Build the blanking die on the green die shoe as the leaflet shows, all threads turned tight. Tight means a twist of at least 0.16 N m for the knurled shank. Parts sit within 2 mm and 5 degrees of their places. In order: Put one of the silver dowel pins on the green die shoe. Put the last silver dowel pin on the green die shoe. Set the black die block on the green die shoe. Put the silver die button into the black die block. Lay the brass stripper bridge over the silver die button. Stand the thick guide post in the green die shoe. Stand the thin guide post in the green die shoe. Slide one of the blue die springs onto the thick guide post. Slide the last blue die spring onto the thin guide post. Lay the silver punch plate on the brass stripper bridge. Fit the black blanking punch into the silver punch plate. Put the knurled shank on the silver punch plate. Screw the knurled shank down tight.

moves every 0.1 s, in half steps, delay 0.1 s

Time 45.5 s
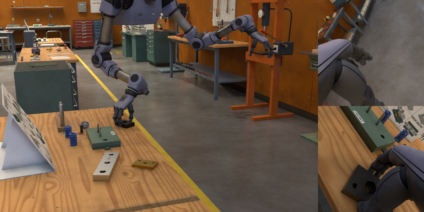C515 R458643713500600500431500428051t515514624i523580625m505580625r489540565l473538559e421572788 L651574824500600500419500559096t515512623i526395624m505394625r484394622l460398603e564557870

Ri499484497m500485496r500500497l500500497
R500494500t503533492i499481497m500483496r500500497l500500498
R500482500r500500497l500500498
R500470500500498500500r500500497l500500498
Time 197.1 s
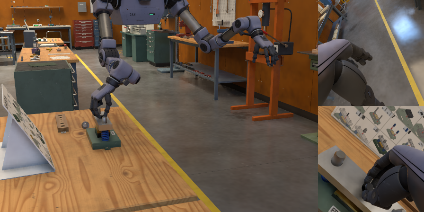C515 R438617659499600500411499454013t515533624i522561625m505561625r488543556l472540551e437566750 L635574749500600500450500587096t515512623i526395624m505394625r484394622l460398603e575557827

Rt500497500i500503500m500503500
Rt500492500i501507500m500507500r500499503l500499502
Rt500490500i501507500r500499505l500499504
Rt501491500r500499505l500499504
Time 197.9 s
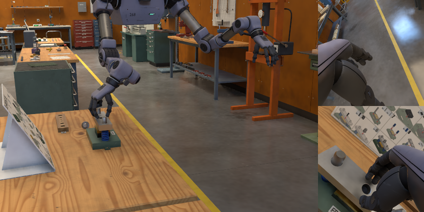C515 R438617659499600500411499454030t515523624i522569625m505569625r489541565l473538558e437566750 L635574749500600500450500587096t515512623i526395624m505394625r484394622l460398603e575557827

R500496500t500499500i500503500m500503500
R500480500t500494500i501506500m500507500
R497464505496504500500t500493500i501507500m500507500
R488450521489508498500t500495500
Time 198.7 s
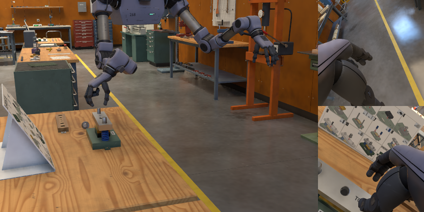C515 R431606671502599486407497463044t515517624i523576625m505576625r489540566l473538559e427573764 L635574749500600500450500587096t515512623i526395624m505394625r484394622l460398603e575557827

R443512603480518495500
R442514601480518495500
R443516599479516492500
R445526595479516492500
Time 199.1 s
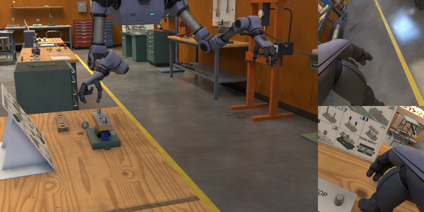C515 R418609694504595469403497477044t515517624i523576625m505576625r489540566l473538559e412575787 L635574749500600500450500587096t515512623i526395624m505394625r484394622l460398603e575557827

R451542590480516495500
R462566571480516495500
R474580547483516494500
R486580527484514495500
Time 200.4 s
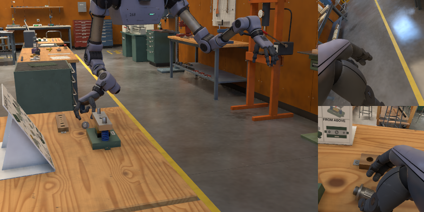C515 R410633707503587450400500493044t515517624i523576625m505576625r489540566l473538559e407573807 L635574749500600500450500587096t515512623i526395624m505394625r484394622l460398603e575557827

R502534501t500503500
R501532503t501509499i500496500m500496499r500500499l500500499
R500524500t500500501i500501500m500499500r500500501l500500501
R500518500t500505499i500497500m500497499r500500499l500500499
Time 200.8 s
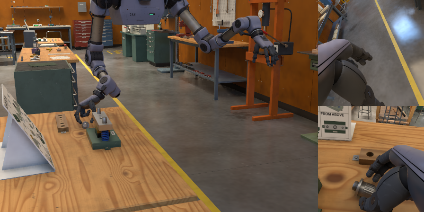C515 R410640708503587450400500494035t515523624i523574625m505573625r489540565l473538559e408573805 L635574749500600500450500587096t515512623i526395624m505394625r484394622l460398603e575557827

Rt500497500i500500501m500501500r500500501l500500501
R500504500t500498500
Ri500501500
Rt500503500i500496499m500497500
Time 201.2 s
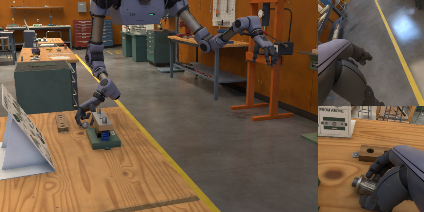C515 R410641707503587450400500494038t515521624i523574626m505573625r489540566l473537560e409573805 L635574749500600500450500587096t515512623i526395624m505394625r484394622l460398603e575557827

Rt500504500i499493499m500496500
Rt500504500i500495500m500496500
Rt500503500i500496500m500496500
Rt500503500i500501500m500496500
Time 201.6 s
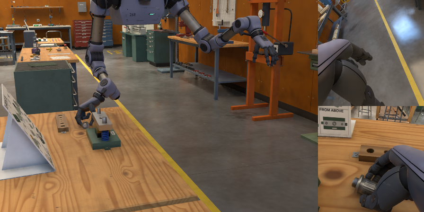C515 R410641707503587450400500494029t515525624i522568625m505569625r489540566l473538560e409573805 L635574749500600500450500587096t515512623i526395624m505394625r484394622l460398603e575557827

Rt500503500m500496500
Rt500504500m500501500
Ri500498499m500498499l500500499
Rt500511497i499493499m500494498r500500497l500500498
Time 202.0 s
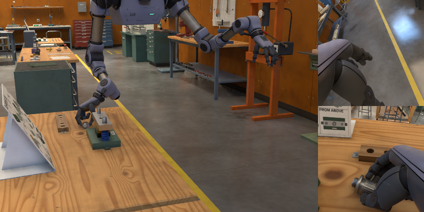C515 R410641707503587450400500494026t515527624i522569625m505569625r489540566l473538560e408573805 L635574749500600500450500587096t515512623i526395624m505394625r484394622l460398603e575557827

Rt501518494i499489498m500488496l500500497
R500494500t502520493i499489497r500500497
R500482500t502520493i499488497m500487495r500500497l500500498
R500472500r500500497l500500498
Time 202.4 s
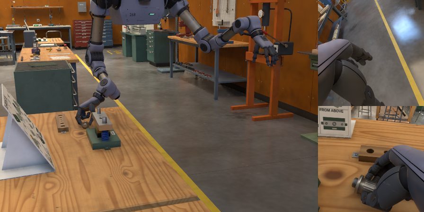C515 R410640708503587450400500494023t515529624i522567625m505567625r489540562l473538557e408573805 L635574749500600500450500587096t515512623i526395624m505394625r484394622l460398603e575557827

R500466500i499489497r500500497l500500498
R500470500m500488496r500500497l500500498
hold
Rr500501497l500501498
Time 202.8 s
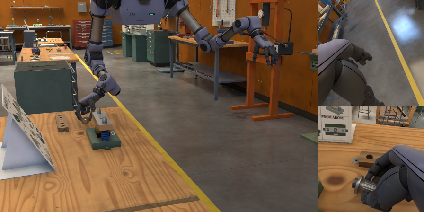C515 R410635708503587450400500494023t515529624i522566625m505566625r489540559l473538554e407573806 L635574749500600500450500587096t515512623i526395624m505394625r484394622l460398603e575557827

hold
R500498500
R500492500501496503500m500488495r500501499l500501498
R500482500502492508500
R501472498506484517500
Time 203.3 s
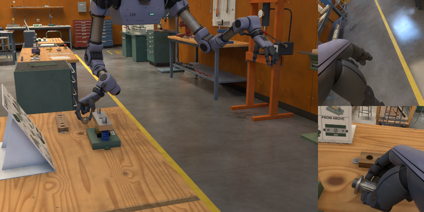C515 R410634708503587451400499492023t515529624i522566625m505566625r488542556l473539552e407573807 L635574749500600500450500587096t515512623i526395624m505394625r484394622l460398603e575557827

R502462497509478524500
R505454496510474529500
R506446494512470535500
R508442491512466538500
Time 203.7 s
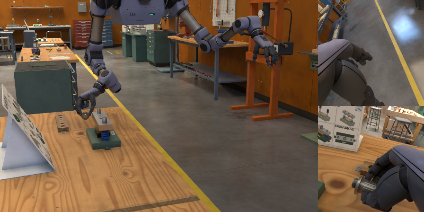C515 R410626707494590456405482476023t515529624i522566625m505566625r488542556l472539551e407572809 L635574749500600500450500587096t515512623i526395624m505394625r484394622l460398603e575557827

R509440489512464538500
R511442486512466538500
R513444482512466538500
R517450475513466536500
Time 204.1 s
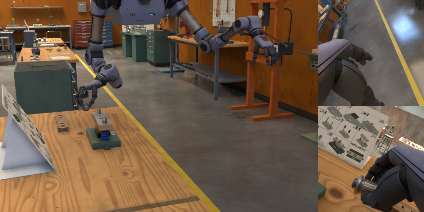C515 R412614705479590462422461451023t515528624i522566625m505566625r488542556l472539551e408572809 L635574749500600500450500587096t515512623i526395624m505394625r484394622l460398603e575557827

R519454472512466538500
R524460463512464538500
R528470456514464539500
R530482453514466539500
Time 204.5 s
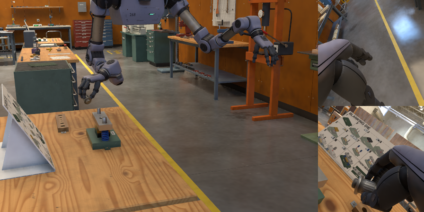C515 R416605699465586463449449430023t515528624i522566625m505566625r488542556l472539551e410573806 L635574749500600500450500587096t515512623i526395624m505394625r484394622l460398603e575557827

R533488452512466538500
R533492452513466536500
R532492451513464536500
R532492451513466536500
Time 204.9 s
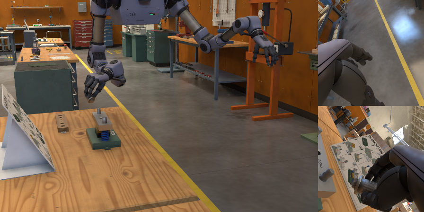C515 R422603689451578462482448417023t515528624i522566625m505566625r488542556l472539551e413575799 L635574749500600500450500587096t515512623i526395624m505394625r484394622l460398603e575557827

R532492451512466538500
R533492450512464538500
R532494451513464536500
R530494453513466536500
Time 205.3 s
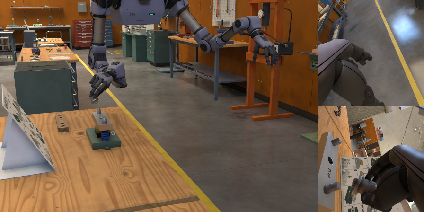C515 R428601678441567455517456412022t515528624i522566625m505566625r488542556l472539551e415576792 L635574749500600500450500587096t515512623i526395624m505394625r484394622l460398603e575557827

R530494453513466536500
R530496453515464537500
R530502453515464537500
R526512457512466535500
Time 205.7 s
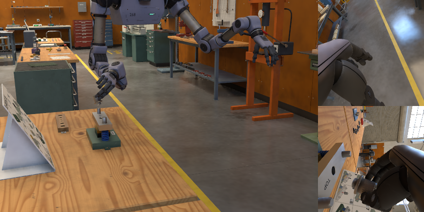C515 R434600668437556446548474416022t515528624i522566625m505566625r488542556l472539551e417576785 L635574749500600500450500587096t515512623i526395624m505394625r484394622l460398603e575557827

R523520462511470532500
R515528474511474528500
R510530487509478524500
R503530495506482517500
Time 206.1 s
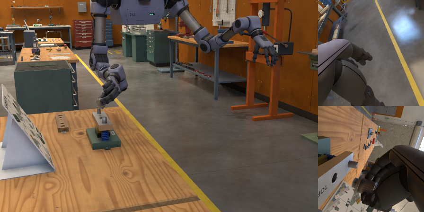C515 R439604661437546437568494427022t516529624i522566625m505566625r488542556l472539551e418576780 L635574749500600500450500587096t515512623i526395624m505394625r484394622l460398603e575557827

R501530498505488510500
R500522500
R500510500502498501500
R500502500
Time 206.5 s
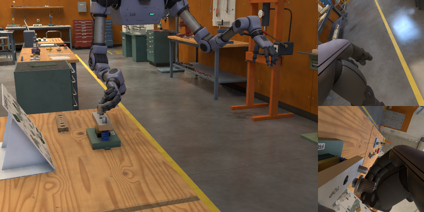C515 R439609661439544434573501432022t516529624i522566625m505566625r488542556l472539551e418576780 L635574749500600500450500587096t515512623i526395624m505394625r484394622l460398603e575557827

hold
hold
R500504500499500502500
R500510500497500505500
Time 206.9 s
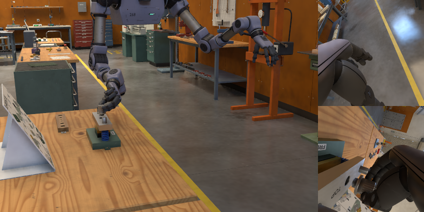C515 R439610661439543434573501432022t516529624i522566625m505566625r488542556l472539551e418576780 L635574749500600500450500587096t515512623i526395624m505394625r484394622l460398603e575557827

R500512500
R500510500
R498510499
R498510499
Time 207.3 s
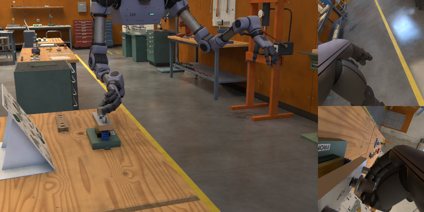C515 R439612661438541434573502432022t516529624i522566625m505566625r488542556l472539551e418576779 L635574749500600500450500587096t515512623i526395624m505394625r484394622l460398603e575557827

Rt501520494r500501500l500501500
R500502500
hold
hold
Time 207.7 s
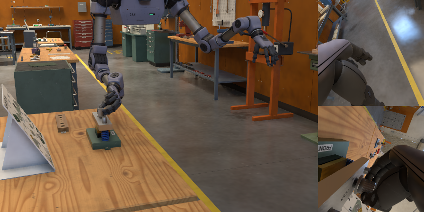C515 R439613661438541434573502432023t516528624i522566625m505566625r488543556l472540551e417576779 L635574749500600500450500587096t515512623i526395624m505394625r484394622l460398603e575557827

Rt500510498i500495499m500494498
Rt500500499i500499500m500499500
Rt500499500i500501500m500501500
hold
Rt499500500i500501500m500501500
Ri500501500m500501500
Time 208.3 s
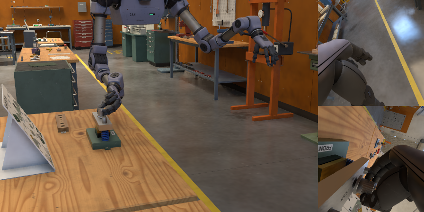C515 R439613661438541434573502432027t515526624i522568625m505568626r488543556l472540551e417576779 L635574749500600500450500587096t515512623i526395624m505394625r484394622l460398603e575557827

Rt500495500i500505500m500505500
Rt500492500i501507500m500507500r500498504l500498504
Rr500497507l500499504
Rt500497500r500497507l500499505
Rr500499505l500499504
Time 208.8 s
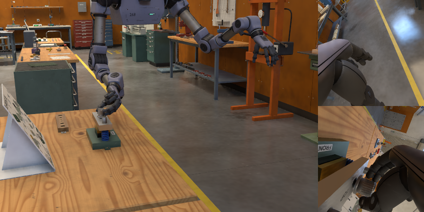C515 R439613661438541434573502432041t515519624i523575625m505575626r489540561l473539555e417576779 L635574749500600500450500587096t515512623i526395624m505394625r484394622l460398603e575557827

Rr500500503l500499504
Rr500500502
R500498500
R506494506r500500501
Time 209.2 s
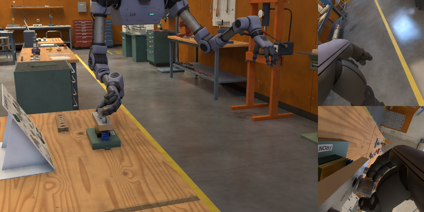C515 R439613661438541434573502432041t515519624i523575625m505575626r489540565l473538559e417576779 L635574749500600500450500587096t515512623i526395624m505394625r484394622l460398603e575557827

R518488517
R524480526503500499500t500498500i500501500m500501500
R526468527504498498500
R515466518511492497500i500501500
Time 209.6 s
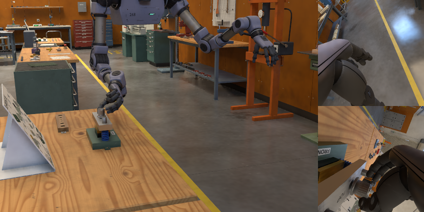C515 R442610664438542434574502432042t515518624i523575625m505575626r489540566l473538559e421576784 L635574749500600500450500587096t515512623i526395624m505394625r484394622l460398603e575557827

R501478505520486493500
R493486496529480490500t500502500i500499500m500498499
R489488491535476488500t500507500i500497500m500496499r500500498l500500499
R490488489543472486500t500502500i500499500m500499500r500501500l500499500
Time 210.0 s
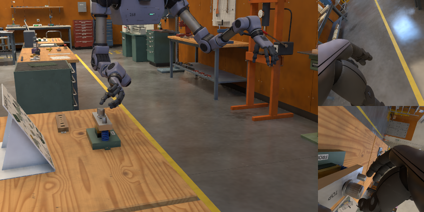C515 R443606665448556435581508442042t515518624i523575625m505575625r489540566l473538559e417576783 L635574749500600500450500587096t515512623i526395624m505394625r484394622l460398603e575557827

R489488487547468484500t500499500r500500501
R489488487550466483500r500500501l500500501
R486488485553464481500m500501500
R484488484555464482500t500498500i500502500m500502500
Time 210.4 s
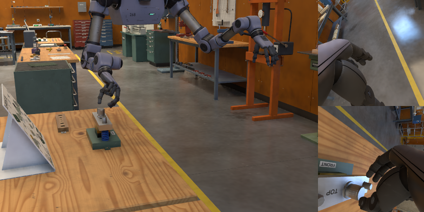C515 R442605664468579448593514465041t515519624i523575625m505574625r489540566l473537560e402570766 L635574749500600500450500587096t515512623i526395624m505394625r484394622l460398603e575557827

R484488481556464480500
R485490482553466481500
R485490482550468483500
R486492485544472485500
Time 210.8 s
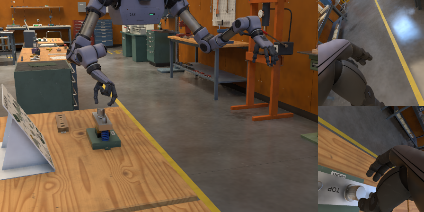C515 R440603661489596475599510495044t515517624i523576625m505576625r489540566l473538560e395558745 L635574749500600500450500587096t515512623i526395624m505394625r484394622l460398603e575557827

R489494487538478488500
R492502490528484491500t500502500i500499500m500499500
R497510493517490494500t500506500i500497500m500497500r500500499l500500499
R498514499508496498500t500501500i500499500m500499500r500499500
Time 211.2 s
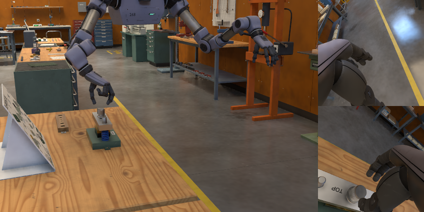C515 R438603659499600497599501512043t515518624i523576625m505576625r489540566l473538560e402552733 L635574749500600500450500587096t515512623i526395624m505394625r484394622l460398603e575557827

R499510502504498500500i500499500r500500501
Rr500500501
R499500497500500500500l500500501
hold
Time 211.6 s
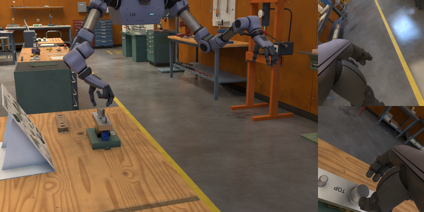C515 R438604659500600500599500513041t515519624i523575625m505575625r489540567l473538559e404551732 L635574749500600500450500587096t515512623i526395624m505394625r484394622l460398603e575557827

hold
R500510500t500501500m500499500
R500522500t500505500i500497500m500497500r500500498l500500499
R500530500t500501500i500499500m500499500r500500499
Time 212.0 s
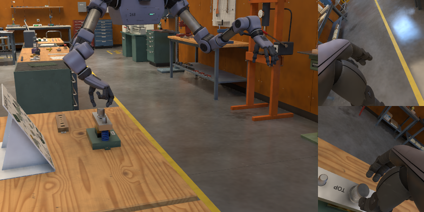C515 R438606659500600500599500513039t515520624i523574625m505574625r489540566l473538560e404551732 L635574749500600500450500587096t515512623i526395624m505394625r484394622l460398603e575557827

R500528500t500502500i500498500m500498500
R500524500t500499500i500501500m500501500r500500501
R500516500l500500501
R500508500m500501500
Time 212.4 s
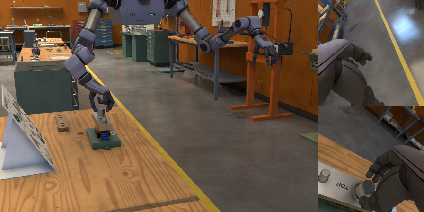C515 R438611659500600500599500513037t515521624i523573625m505573625r489540566l473538559e407552732 L635574749500600500450500587096t515512623i526395624m505394625r484394622l460398603e575557827

hold
hold
Rt500503500i500497500m500496500
Rt500504500i500495500m500495500
Rt500504500m500495500
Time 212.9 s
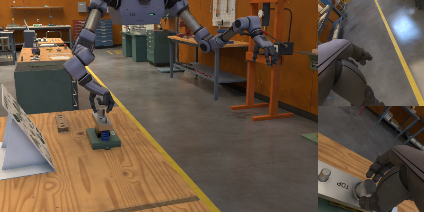C515 R438612659500600500599500513035t515522624i523572625m505572625r489540566l473538560e407552732 L635574749500600500450500587096t515512623i526395624m505394625r484394622l460398603e575557827

Rt500504500i500495500m500495500
Rt500503500i500495500m500495500
Rt500504500i500495500m500495500
Rt500498500i500495500m500495500
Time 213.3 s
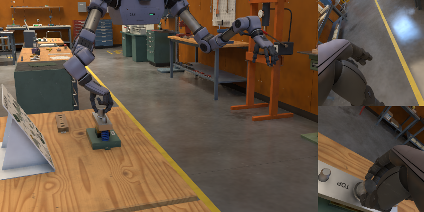C515 R438612659500600500599500513024t515526624i522566626m505565626r489540566l473538560e407552732 L635574749500600500450500587096t515512623i526395624m505394625r484394622l460398603e575557827

Ri500500499m500497500
Rt500506499i500498499m500498499r500500499l500500499
Rt501512498i500495499m500496498r500500497l500500497
Rt501513498i500494499
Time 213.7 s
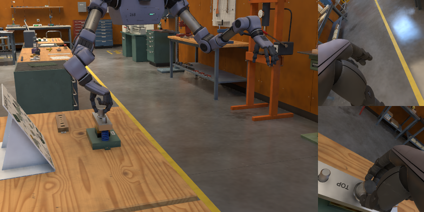C515 R438612659500600500599500513024t515526624i522565625m505563626r489540566l473538559e407552732 L635574749500600500450500587096t515512623i526395624m505394625r484394622l460398603e575557827

Rt501508498r500500497l500500497
R500502500500502500500m500495498r500500497l500500498
Rt500508498r500500497l500500498
R500502500500504500500t500509498r500500497l500500498
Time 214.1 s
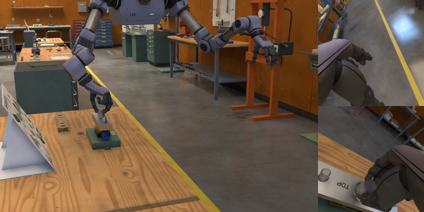C515 R438612659500600500599500512022t515526624i522564625m505563625r489540561l473538556e406552732 L635574749500600500450500587096t515512623i526395624m505394625r484394622l460398603e575557827

R500502500500506500500t501511498m500495498r500501497l500500498
R500502500500506500500t501512497i500494498l500501498
R500502500500504500500r500501498l500501498
R498502499500528500500m500494497r500501498l500501498
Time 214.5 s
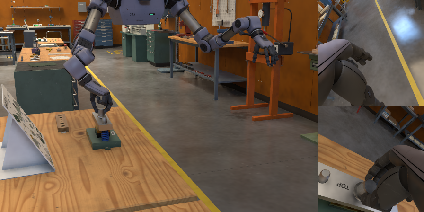C515 R438612659500600500600500509022t514527624i522564625m505563625r488541558l473538553e406552733 L635574749500600500450500587096t515512623i526395624m505394625r484394622l460398603e575557827

R498502499500570500500t502512497
R500502500500604500500
R500502500498614499500i499493498m500494498r500501499l500501499
R500502500498614499500
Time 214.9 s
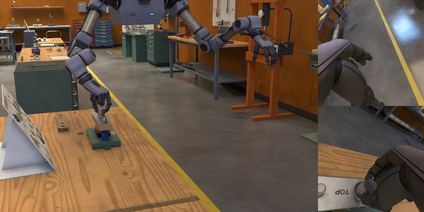C515 R438612659499600501591501459022t515527624i522565625m505563625r488542556l473539552e396559747 L635574749500600500450500587096t515512623i526395624m505394625r484394622l460398603e575557827

R500502500498616499500
R502502501497614501500
R502502501497616501500
R500502500499616502500
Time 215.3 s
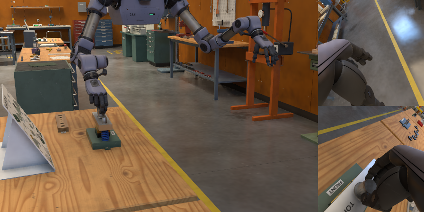C515 R438612659500600501533501406022t515527624i522564625m505563625r488543556l472540551e405568759 L635574749500600500450500587096t515512623i526395624m505394625r484394622l460398603e575557827

R500502500499618502500
R501502498499618502500
R500502500499614502500
R500502500501616503500
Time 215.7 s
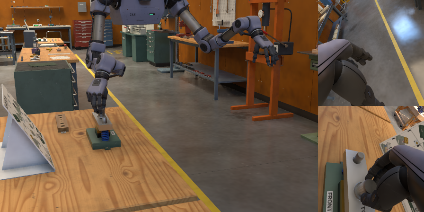C515 R438612659501600500454501411022t514526624i522564625m505563625r488543556l472540551e425571758 L635574749500600500450500587096t515512623i526395624m505394625r484394622l460398603e575557827

R502502501501616503500
R503502499501614503500
R503502499501614503500
R503502499502614501500t504513497m500496499
